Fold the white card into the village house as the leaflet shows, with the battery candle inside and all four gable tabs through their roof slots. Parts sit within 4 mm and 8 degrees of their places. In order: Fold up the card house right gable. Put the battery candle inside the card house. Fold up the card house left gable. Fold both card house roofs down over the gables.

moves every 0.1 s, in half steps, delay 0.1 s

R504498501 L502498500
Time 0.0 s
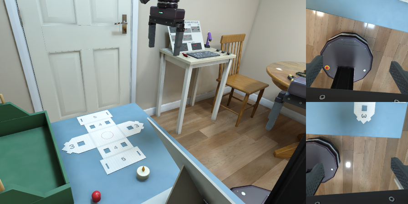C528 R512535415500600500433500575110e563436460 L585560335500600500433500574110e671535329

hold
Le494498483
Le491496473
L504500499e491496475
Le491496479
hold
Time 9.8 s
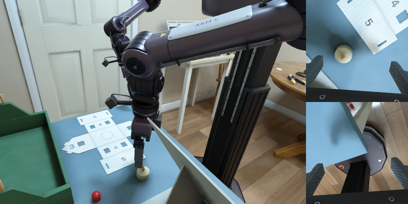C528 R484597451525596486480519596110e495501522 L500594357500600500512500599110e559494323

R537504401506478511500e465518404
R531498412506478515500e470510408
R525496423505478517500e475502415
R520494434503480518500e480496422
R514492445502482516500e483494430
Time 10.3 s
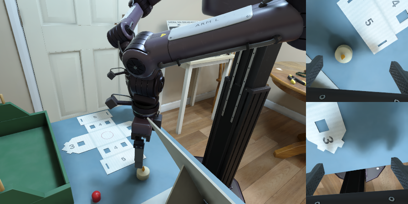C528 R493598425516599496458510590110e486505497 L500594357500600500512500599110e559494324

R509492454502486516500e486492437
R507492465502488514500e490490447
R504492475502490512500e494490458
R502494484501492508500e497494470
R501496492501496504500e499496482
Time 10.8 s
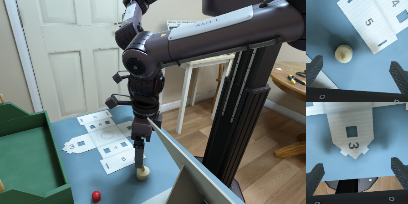C528 R495597413502600500445501584110e483503482 L500594357500600500512500599110e559494323

R502498498
hold
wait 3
R502498502
R503496504
hold
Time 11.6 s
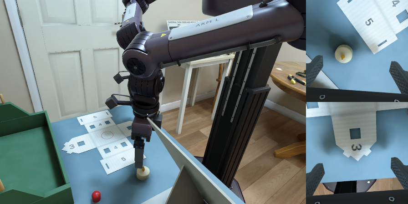C528 R495596411500600500444500583110e483502480 L500594357500600500512500599110e559494324

hold
hold
R502514502500500502469 L503514491500500500460
R502530502500500502467 L505532481500500500460
R502550502 L508552470500500500460
R502562502 L507562465
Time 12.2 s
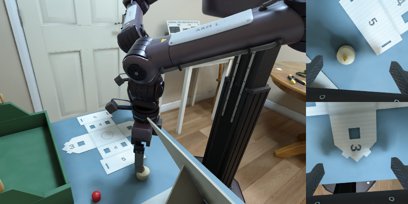C528 R495599412500600500444500583110e484503480 L501598355500600500512500599110e560495324

R502550502 L504548475500502500460
R502528502 L503526493500500500466
R500514502 L502514502
R501508504 L503510504
R502506502 L502506502
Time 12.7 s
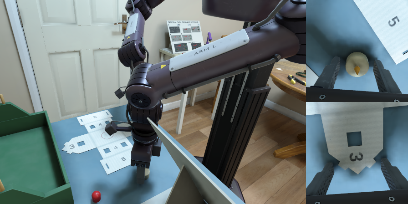C528 R495611411500600501444499583077e487508478 L501609349501600500512500599055e560499326

R502504502 L502504500
R500502502
hold
L500498502
R500502502500500502483 L500498502500500500477
hold
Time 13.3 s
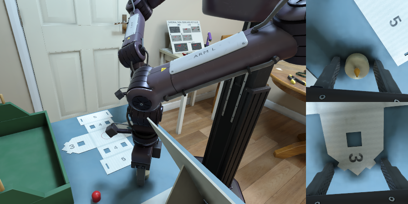C528 R495612412500600500444500583077e487508478 L501611350500600500512500599055e560500327

hold
hold
hold
hold
R502502502500500500500
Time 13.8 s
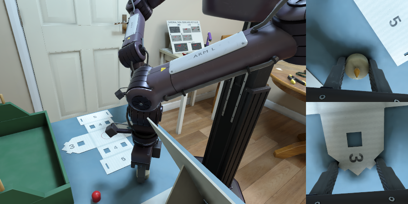C528 R495612411500600500444500583063e487508478 L501611350500600500512500599037e559500327

hold
R502502502500500500497
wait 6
R502500502 L499484508
R503496504 L498470516500502500500
R506496511500490500500 L496462527500512500500
R507498519500480502500 L492460538500524500500
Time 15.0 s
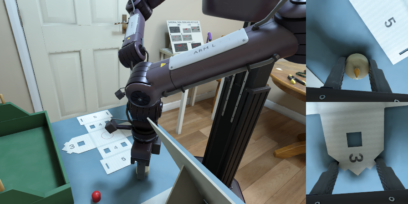C528 R495611412500600500444500583063e487508478 L501608351500600500513500599037e560499326

R510498525500474500500e489486510 L486472551500546500500e465484511
R509498529500468500500 L485488559500568500500e455486523
R507498529500466500500 L481496562500578500500e452490532
R508500527500466500500 L481500562500580500500e451492536
R506500523500468500500 L481502562500580500500e452492540
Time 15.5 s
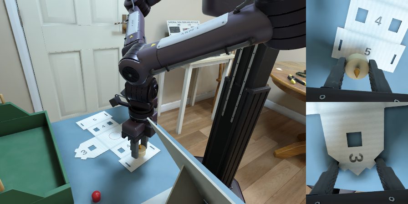C528 R497611419500600500422500563063e484504483 L496602366501600500565499576037e549495332

R505498519500468500500 L481500562500580502500e454490542
R503498520500466500500 L481498564500580502500
R503498518500468500500 L481498562500580500500
R502498512500472500500 L483500559500578500500
R502500510500476500500 L484500555500572500500
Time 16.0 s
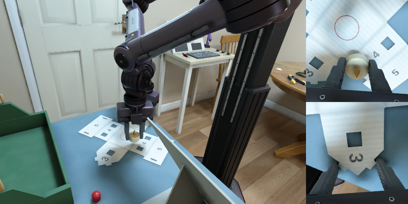C528 R498611424500600500408500538063e482502485 L492602382501600500599499516037e539493342

R501502504 L488498542500554502500
R500504500 L494498525500534502500
R502502500500500502500 L500500510500516500500
hold
hold
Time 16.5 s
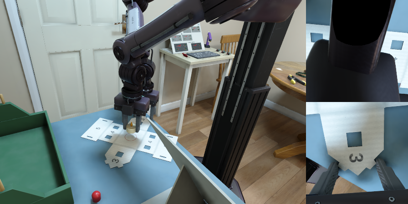C528 R498611425500600500404500528063e482501486 L488603392500600500596500472037e533491350

hold
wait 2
L504498499
L504498497
hold
hold
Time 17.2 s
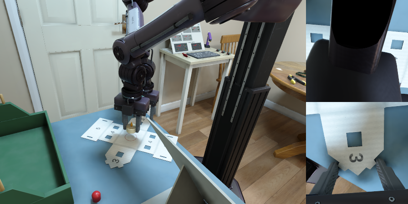C528 R498611425500600500404500527063e482501486 L489603391500600500596500472037e533491350

hold
L502510500
L502520500
L502526502
L500528500
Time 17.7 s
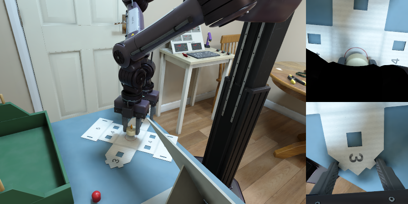C528 R498612425500600500404500527063e482501486 L488606391500600500596499472037e533492351

L500520500
L502510500500500502510
L502502500
hold
hold
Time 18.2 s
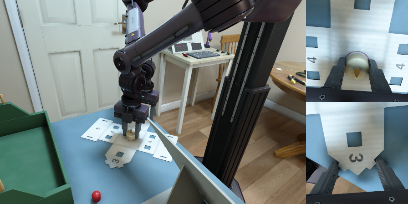C528 R498611425500600500404500527063e482501486 L488610391500600500596500472037e534495353

hold
hold
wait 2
L501490492500500500519
L497484482500500500526
L490486459
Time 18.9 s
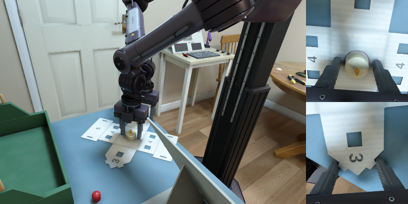C528 R498612425500600500404500527063e482501486 L488609391500600500596500472061e534495353

L484492438500500500506e501484482
L482496422e501484482
L479500416502500500503
L479502416
L480502420
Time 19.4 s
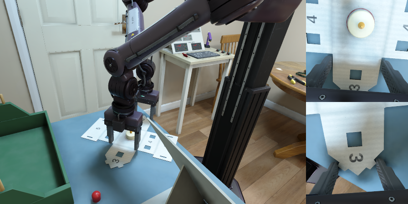C528 R498612425500600500404500527063e482501486 L483607374500600500596500472082e535491347

L484500436
L491502455498500500495
L496506474
L500512490
L502512498
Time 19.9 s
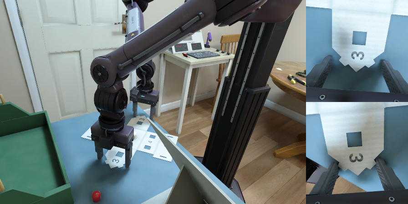C528 R498611425500600500404500527063e482501486 L479609358500600500596500472082e535491347

L502508500
L502504500
L502504502
hold
hold
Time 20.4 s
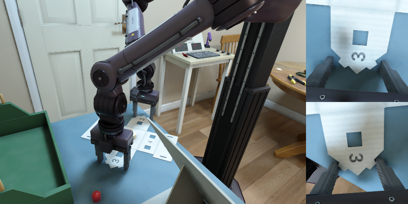C528 R498611425500600500404500527063e482501486 L478611358500600500596500472077e535493349

L504500501500500500483
hold
hold
hold
hold
hold
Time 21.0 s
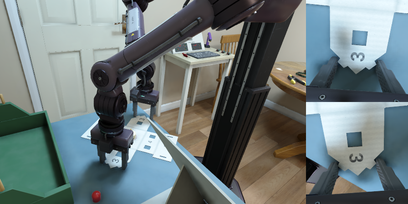C528 R498611425500600500404500527063e482501486 L478611358500600500596500472063e535493349

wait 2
R502498500 L504496499
R502492500 L504490501
R502482498 L502482502
R501476496 L503476504
R501472494 L505470507
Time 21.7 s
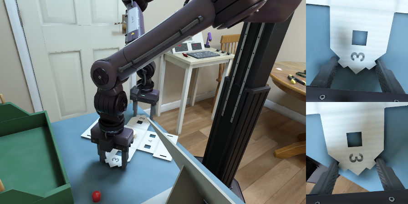C528 R498610425500600500404500528063e481500486 L478610358500600500596500472063e535492347

R498466490 L506466511502500500500
R497462482494500501500 L507464517506500499500
R496462474490500502500e490480504 L510464527512500496500
R494464475488500504500 L510464527514500496500
R493466471486500504500 L511466531516500496500
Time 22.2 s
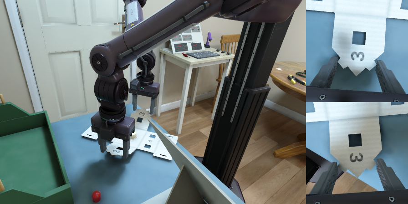C528 R497601422499600497404500527063e480496488 L479601361501600503596500472063e536486341

R493468467484500504500 L511470533516500496500
R493474465484500504500 L513474534514500496500
R492480463484500504500 L514478538516500496500
R490482459484500504500 L514484540516500496500
R490488459484500504500 L514490540516500496500
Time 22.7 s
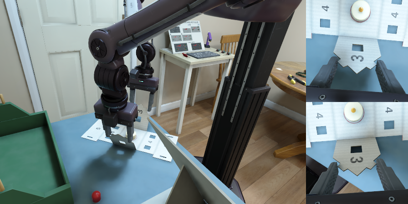C528 R495593413495599484404500527063e479494490 L482593370505599516596500472063e538484338

R492494461486502504500 L514494540514500496500
R492500463486502504500 L514498540514500498500
R492504463486500504500 L514502538514500498500
R493506467488500504500e500504488 L511506533512500496500
R493508471490500504500 L511510531510500496500e494508513
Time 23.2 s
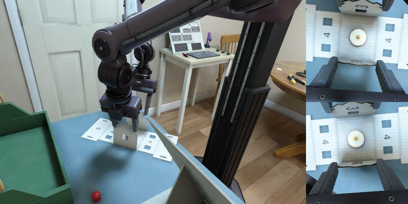C528 R491592402491595471404500528063e479495490 L485591381508595529596500472063e539486337

R496510476490500504500 L510510525510500498500
R497510482492500503500 L507508519508500499500
R498506490496500501500 L505506509
R502502500 L502502502
R505496509504500499500 L498496490496500501500
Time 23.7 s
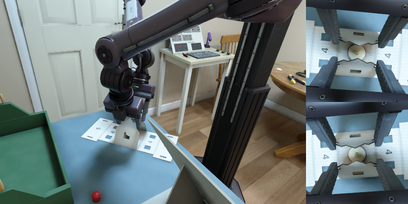C528 R490594396489593464404499528063e479496488 L487594387511593536596500472063e538488339

R507494519508500499500 L497492480492500503500
R510492527510500496500 L493490471490500504500
R511492535512500496500 L493490465488500504500
R514494540514500496500 L492494461486500504500
R515498544516500496500 L492498459484500504500
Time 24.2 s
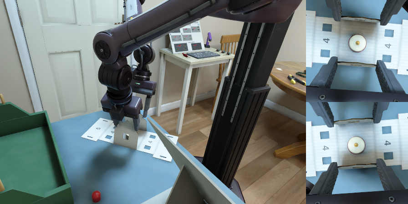C528 R491592401491595470404499528063e479495489 L485592381509595530596500472063e538485338

R515502542516500496500 L492502459484500504500
R512506539514500496500e497492496 L492506461486500504500
R509508535512500496500 L493508467488500504500
R508508527510500498500 L494508475490500504500
R507506517508500499500 L498506484492500503500
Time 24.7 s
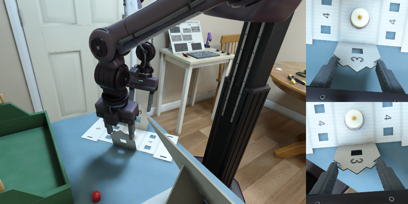C528 R494593412495598482404500528063e478493491 L482593370505598518596500472063e538483337

R504502510504500499510 L499502492496500501510
R503500504 L502500498498500500500
hold
hold
L502498500
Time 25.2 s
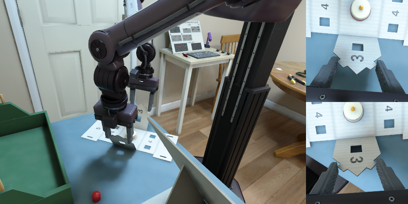C528 R495594415495599485404500528063e479494490 L481594368504599514596500472067e537483338

hold
hold
hold
R501486504500500500523 L504482497500500500523
R497472505502500500534 L510468496500500500534
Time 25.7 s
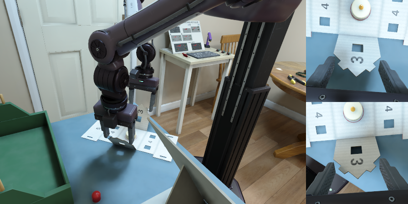C528 R495594415495599485404500528073e479494490 L481594368504599514596500472073e537483338

R471466498506500497500 L533466501496500503500
R442472489509500495509 L565472512491500505537
R409490476513500492500 L597490523487500508500
R387510465517500489500e493486418 L617510535485500510500e543502461
R394528456513500492500e503496400 L610532544487500508500
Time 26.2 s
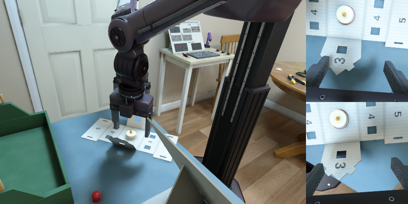C528 R482588413499600492404502528110e476490486 L494587370500600508596502472097e546479327

R418542454508500497500 L584546548493500505500
R443558460504500499500 L562558545496500501500
R462564465 L543562540
R478554477 L525554529
R490538489 L512538514
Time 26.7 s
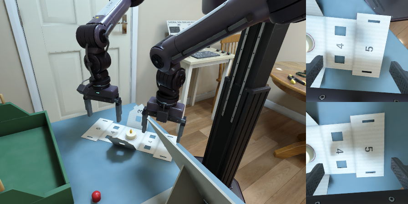C528 R461601401505600499404505528110e481493461 L515601381496600501596504472110e549488328

R498520500 L507520503
R502506502
hold
hold
L500498502
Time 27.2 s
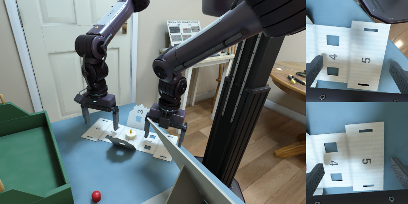C528 R460607399504600499404504528110e485496456 L517606383496600501596504472110e549491330

hold
L500498502
L501498504
hold
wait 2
R505508503 L498510500
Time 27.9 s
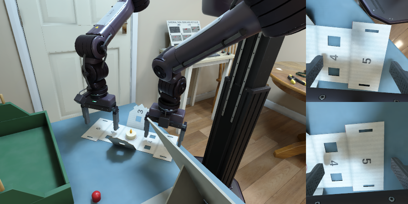C528 R460607399504600499404504528110e485496456 L517606383496600501596504472110e549491330

R507518505 L496520499
R509516503 L498518500
R508508501 L498512502
R508506501 L496508503500500502500
R508504501 L494504503
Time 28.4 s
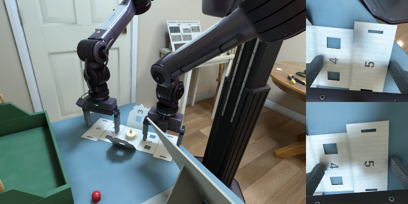C528 R461610399504600499404504528110e486498455 L516610383496600501596504472110e548494332

R508502501 L496502503
R506498501 L496500503
R506492501 L496494503
R506484501 L494486503
R508474501 L494474503
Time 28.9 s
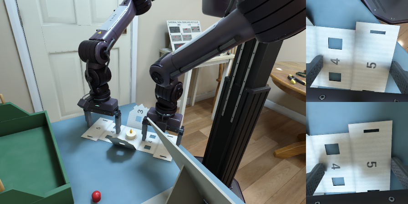C528 R462610399503600499404504528110e486498455 L515610384496600501596504472110e548494332

R512464500 L492464503
R514456498 L488458504e491474493
R518456497 L487456506
R518460497 L485460506
R516468498 L486466504
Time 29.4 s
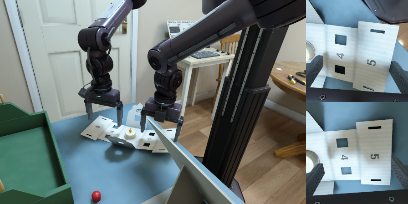C528 R464600399503600499404503528110e482494460 L513600385496600502596504472110e547489330

R508478499500500498500 L494478501
hold
R498502502 L506502499
R493510505 L510510498
R491518505 L514520498
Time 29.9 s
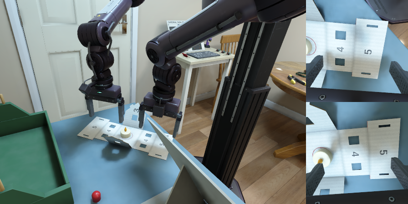C528 R465598398504600499404504528110e481493462 L512597384495600502596505472110e546487330

R490524504 L514526498
R492524503 L512524498
R493522507500498500500 L510522496500498500500
R497524519500484500500e505504491 L508524485500484500500
R499526533500470498500e500500502 L508526470500470502500
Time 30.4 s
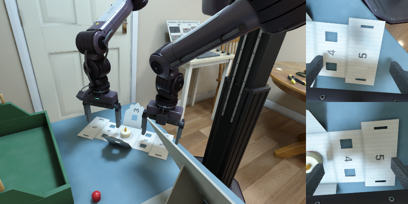C528 R462604400505600499403505526110e483495459 L515604383496600501596505474110e548490330

R500520538497464496500 L502522463501464504500
R502516542499462496500 L500516462499462504500
R504512542500460498500 L498510462499460504500
R506508538500464500500 L501508465500464502500
R504502524500478500500 L499504480500478500500
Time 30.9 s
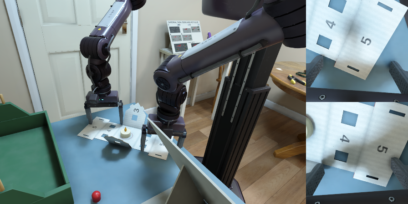C528 R462610410507600501401507490110e481495463 L515609373493600499599507510110e555494326

L501500496
hold
hold
R502494502 L501496506500506500500e488494504
R500492502500502500500 L498496510500512500500
R494494499500512502500 L495496521500518498500
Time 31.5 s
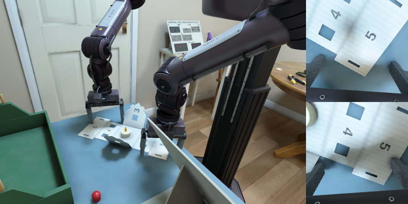C528 R462610412507600501402507484110e480494465 L514610371493600499599507514110e556494325

R489496494499522504500 L494496529500524498500
R492498485499528506500 L495498533500528498500
R492500477501532504500 L495500535500530498500
R499500468501532504500 L497500533500530500500
R502500463501530504500 L499500531500528500500
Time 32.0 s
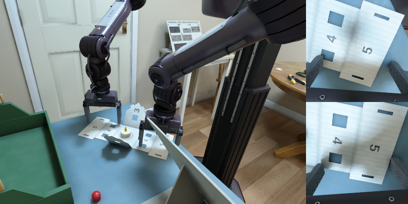C528 R459609409504600500400504505110e481496463 L513609379495600500599505491110e550494330

R509500468501528504500 L498502527500524498500
R514500476501524504500 L499504520500518498500
R516500485500514502500 L500504512500510500500
R515498492498506502500 L499504506
R514498498 L498502502
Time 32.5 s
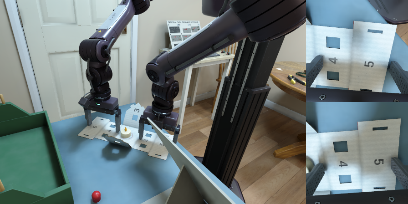C528 R461610400501600500404501528110e485498457 L512610385496600501596504471110e546494334

R512498500500500500500
R510498498
R508500499
hold
hold
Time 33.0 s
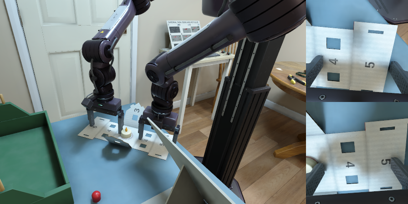C528 R464610399501600500404501529110e485499458 L512611385496600501596504471110e546494335

hold
R504498501
hold
hold
R501496504
R491496505
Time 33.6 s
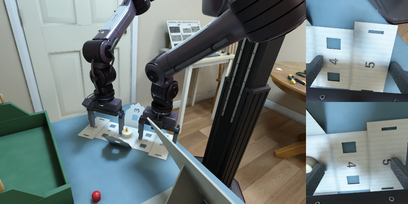C528 R464610399501600500404501529110e485499458 L512611385496600501596504471110e546494335

R477496508500500498500
R469496511499500496500
R467496511497500496500
R477498510
R491502505500500498500
